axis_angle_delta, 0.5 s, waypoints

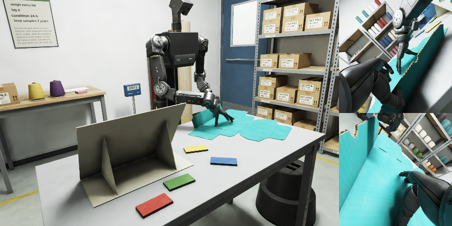R 458 -15 802, 2 2 -100, 19 98 2, 81, tips -15 -20 92, 21 110 92, -8 115 97, -16 109 93, -33 105 70. L 338 65 867, 39 -9 -91, -89 21 -41, 27, tips 12 -12 90, 13 -67 91, 5 -36 62, -8 -34 56, -18 -33 50. Base. Camera 1294 -1045 1281, -76 58 -29, 61 79 -5

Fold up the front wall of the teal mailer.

right position: 2.9 -0.7 0.0; rotation: -0.03 0.04 1.00 15.6; thumb: -0.1 -0.1 0.0; index: -0.1 -0.2 0.1; middle: -0.3 -1.1 0.6; ring: 0.3 0.2 -0.1; little: 0.0 0.0 0.0
left position: -0.5 -0.2 -0.3; rotation: 0.95 -0.31 -0.04 0.1; gripper: 2.7; thumb: 0.0 0.0 0.0; index: 0.0 0.0 0.0; middle: 0.0 0.0 0.0; ring: 0.0 0.0 0.0; little: 0.0 0.0 0.0
base: 0.0 0.0 0.0
